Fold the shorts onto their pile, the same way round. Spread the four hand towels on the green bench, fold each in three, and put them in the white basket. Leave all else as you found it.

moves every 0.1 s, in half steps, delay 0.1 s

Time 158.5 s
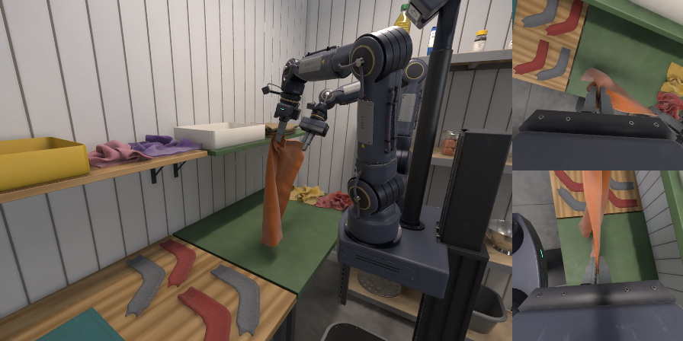C516 R547549493456587477426480564004e647475492 L519535462478596515539495592006e563479381

R508460506529502492500e491502412 L510492492498516507500
R507464508528502490500e488506415 L510492492498516507500
R507466508527504491500e483510417 L512494492499516509500
R506466506527504491500e481514418 L513494494501516508500
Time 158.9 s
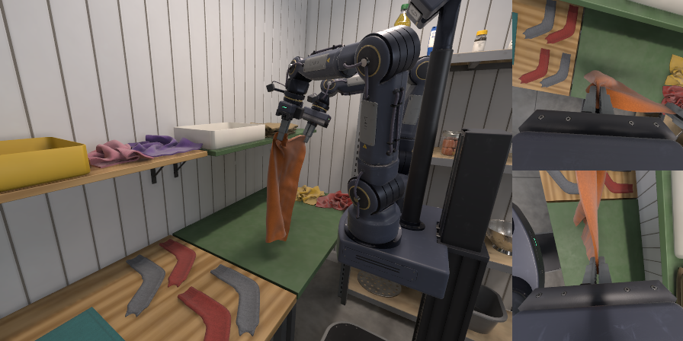C516 R549539495462593498426471560004e644476470 L521534460475595517550498586006e565480377

R506474504523502492500e481514431 L511496494500514506500
R505480503519500494500e485512448 L507496496499510504500
R503488503511500496500e490508470 L506498498499506503500
hold
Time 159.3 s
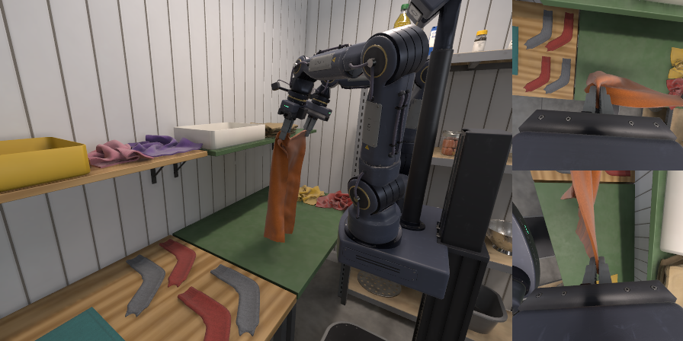C516 R549535496466594511425466557004e642478460 L523533459472594519557500582006e566480374

hold
hold
hold
hold
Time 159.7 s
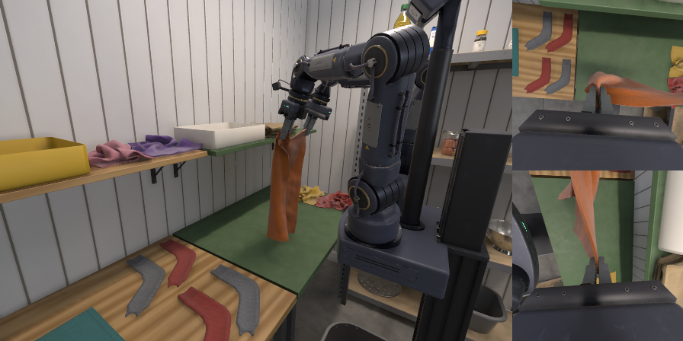C516 R549534496467594513425466556004e641478458 L523533459472594519558500581006e566481374

R503500501
R503500503 L503498501
hold
hold
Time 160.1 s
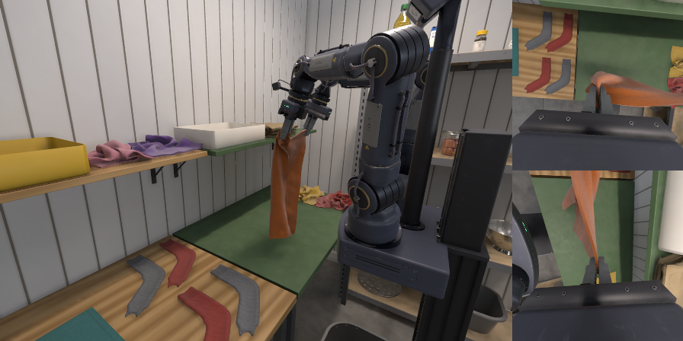C516 R549534496467594513425466556004e641478459 L523533459472594519558500581006e566481374

hold
hold
hold
hold
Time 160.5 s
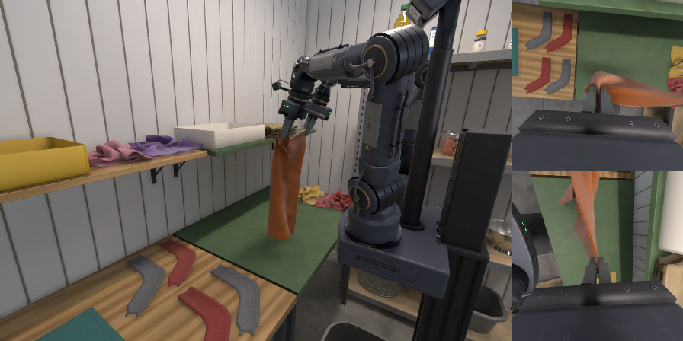C516 R549534496467594513425466557004e641478459 L523533459472594519558500581006e566481374

hold
hold
hold
hold
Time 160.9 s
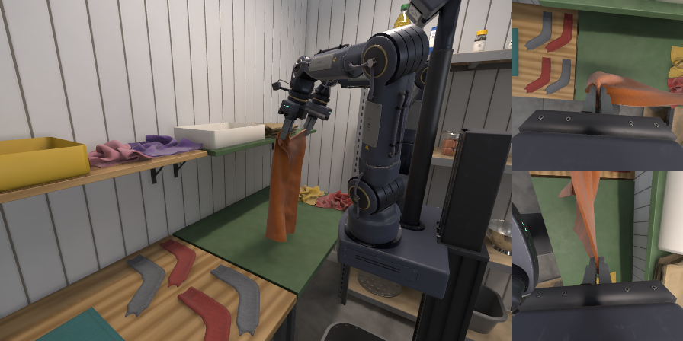C516 R549534496467594513425466556004e641478459 L523533459472594519558500581006e566481374

hold
hold
hold
hold
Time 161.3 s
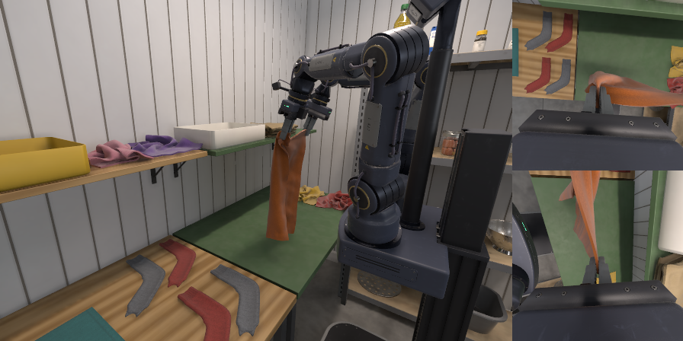C516 R549534496467594513425466556004e641478459 L523533459472594519558500581006e566481374

hold
hold
hold
hold
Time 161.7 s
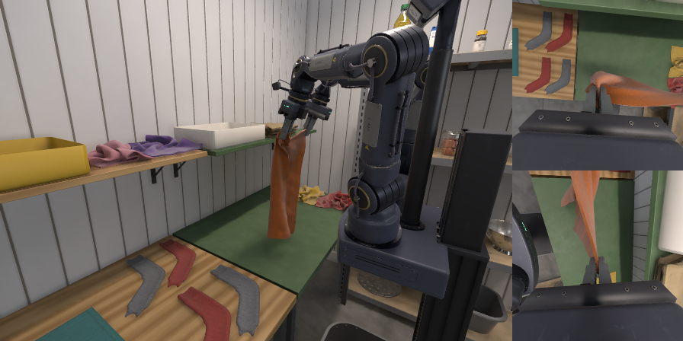C516 R549534496467594513425466556004e641478459 L523533459472594519558500581006e566481374

hold
hold
hold
hold
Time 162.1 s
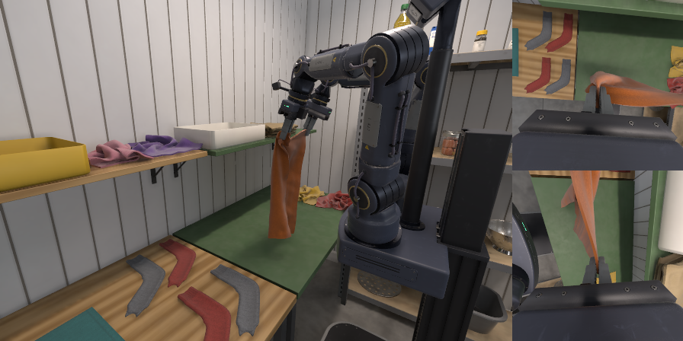C516 R549534496467594513425466556004e641478459 L523533459472594519558500581006e566481374

hold
hold
hold
hold
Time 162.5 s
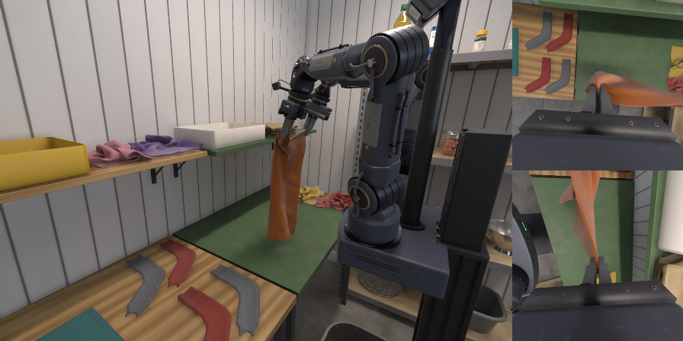C516 R549534496467594513425466556004e641478459 L523533459472594519558500581006e566481374

hold
hold
hold
hold
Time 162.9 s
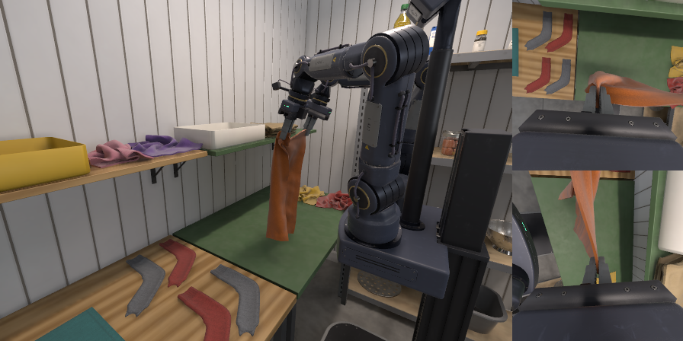C516 R549534496467594513425466556004e641478459 L523533459472594519558500581006e566481374

hold
R506500498498500501500e501502497 L506500498498506501500
R509502495494500500500e503502495 L509500495496514501500
R514502491490498501500e506500498 L512502492494522500500
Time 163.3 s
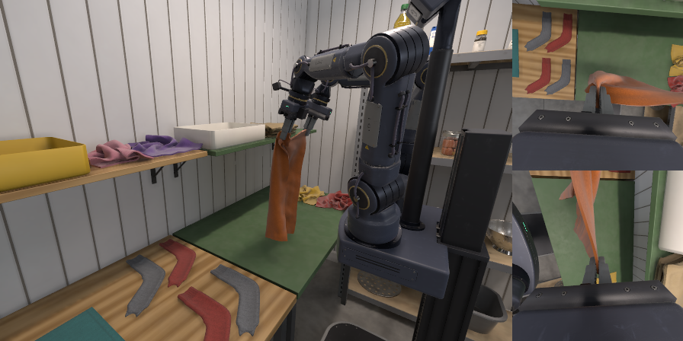C516 R550535496467594512425466557004e641478459 L523533459473594519560501580006e566481374

R516502490485498501500e510498505 L516502490494526500500
R518504490484498501500e511498509 L520504489491530499500
R518504490484496501500e511498507 L519504487491530499500
R519504487485496501500e510498505 L517504488491530499500
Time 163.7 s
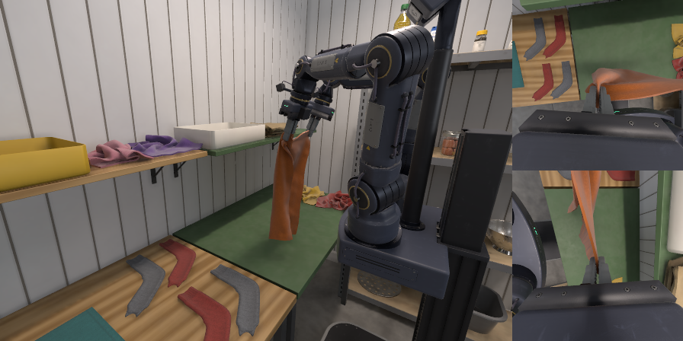C516 R553536493466594500424472559004e643478459 L527534456478596519576505564006e567481372

R520504489485498501500e508498506 L516502486492530501500
R518504490485498501500e508500506 L516502486490530501500
R518504490484496501500e506500506 L517504488491530499500
R520504489483496499500e506500506 L517504488491530499500
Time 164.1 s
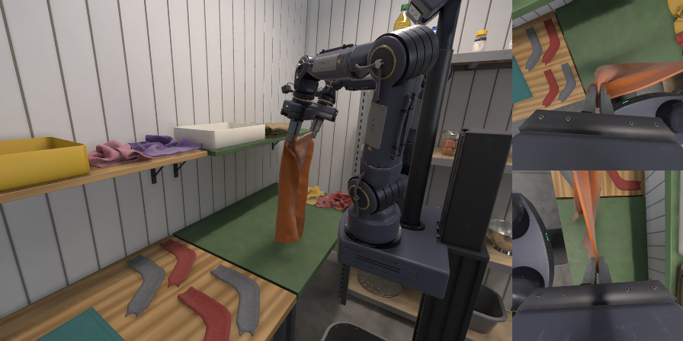C516 R556536491466594491423478560004e645478460 L530535454481597518587508549006e568482371

R520502489485498499500e506498506 L516504486489530499500
R518502492485498501500e506498504 L516504486490530501500
R518502492485498501500e506498504 L516504486492530501500
R520502491485498501500e505500503 L516504484491530499500
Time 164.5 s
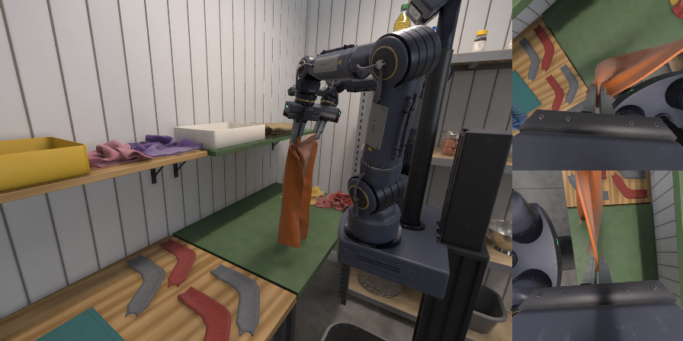C516 R559537488466591478422485560004e647478461 L533536452486598516596510525006e568482369

R520504489485498501500e503500503 L516504484489530499500
R518504492485498501500e501500504 L516504484489530499500
R518502492485496501500e501500504 L516504486490530501500
R519502494485496501500e499500503 L516504486490530501500
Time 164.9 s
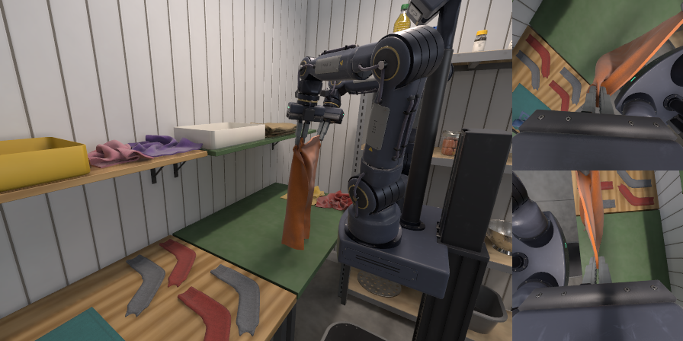C516 R563538486466588468420491560004e648478462 L536537449490599512599510504006e568483368

R518502492485498499500e499500503 L516502484489530499500
R518502492485498499500e498500501 L516502484489530499500
R518502492485498501500e498500501 L514504485491530499500
R515500495488498502500e497500497 L513504487492524501500
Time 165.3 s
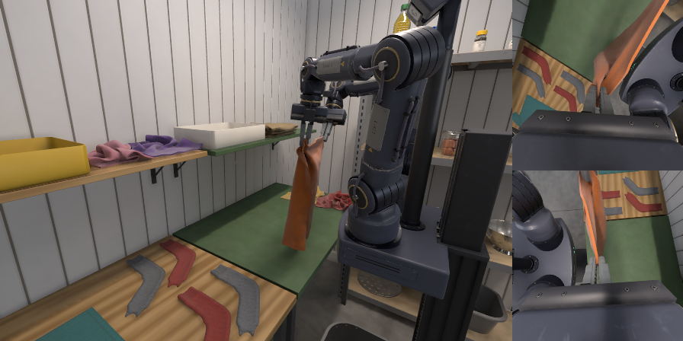C516 R565539484466584458419497559004e647478462 L539538447492599508598509485006e568483368

R513500496492498501500e494500494 L509502490494518500500
R508500499496500499500e494500496 L504500494496510501500
R505500503e497500499
hold
